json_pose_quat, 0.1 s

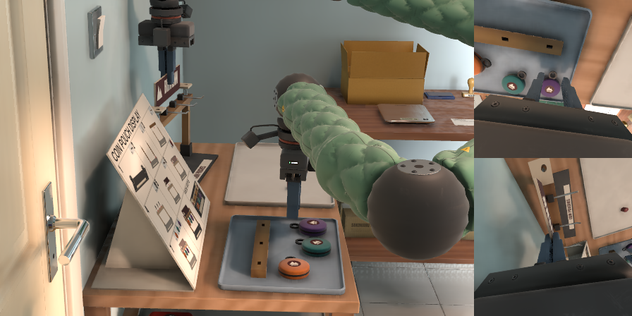R 917 -137 216, 0 0 -100, -100 10 0, 3. L 629 151 50, 1 0 -100, -4 -100 0, 35. Camera 597 1504 611, 10 -94 -33, -99 -11 1
{"right": {"position": [0.917, -0.137, 0.216], "rotation": [0.001, 0.671, -0.742, -0.001], "gripper": 0.003}, "left": {"position": [0.629, 0.151, 0.050], "rotation": [0.002, -1.000, 0.020, -0.003], "gripper": 0.035}}

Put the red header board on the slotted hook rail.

{"right": {"position": [0.917, -0.138, 0.208], "gripper": 0.000}}
